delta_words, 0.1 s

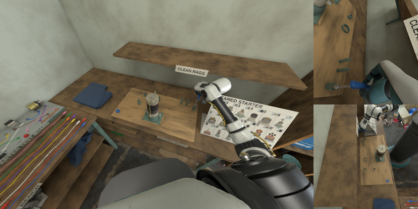R 304 530 533, 32 90 28, -66 0 75, 0, tips 16 36 124, 16 58 125, 7 44 68, -10 40 60, -21 39 54. Base. Head -15 50. Camera 724, 0 77 64, 100 0 0

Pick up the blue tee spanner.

R left 1 up 14t500509497i501491497m500500497r500501497l500501498 B500500500 E500500
